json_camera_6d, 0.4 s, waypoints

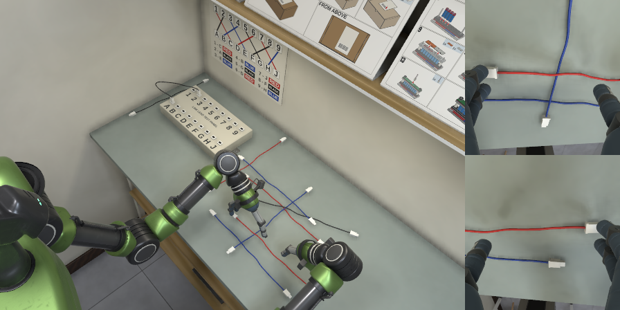R 204 343 1246, -9 57 82, 66 65 -37, 122, tips 0 -70 145, 12 69 146, -12 69 146. L 52 214 1359, 9 72 68, 68 45 -57, 122, tips 0 70 146, 12 -69 147, -12 -69 146. Base. Camera 1218, 0 -65 -76
{"right": {"position": [0.204, 0.343, 1.246], "rotation": [0.744, -0.507, 0.435, 0.662, 0.649, -0.374], "gripper": 0.122, "thumb": [0.000, -0.070, 0.145], "index": [0.012, 0.069, 0.146], "middle": [-0.012, 0.069, 0.146]}, "left": {"position": [0.052, 0.214, 1.359], "rotation": [0.724, -0.521, 0.451, 0.683, 0.453, -0.573], "gripper": 0.122, "thumb": [0.000, 0.070, 0.146], "index": [0.012, -0.069, 0.147], "middle": [-0.012, -0.069, 0.146]}, "base": [0.000, 0.000, 0.000]}

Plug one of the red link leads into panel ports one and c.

{"right": {"position": [0.199, 0.347, 1.258], "rotation": [0.744, -0.506, 0.437, 0.662, 0.648, -0.376], "gripper": 0.122, "thumb": [0.000, -0.070, 0.145], "index": [0.012, 0.069, 0.146], "middle": [-0.012, 0.069, 0.146]}, "left": {"position": [0.055, 0.227, 1.367], "rotation": [0.729, -0.517, 0.448, 0.678, 0.456, -0.576], "gripper": 0.122, "thumb": [0.000, 0.071, 0.145], "index": [0.012, -0.069, 0.147], "middle": [-0.012, -0.069, 0.146]}, "base": [0.000, 0.000, 0.000]}
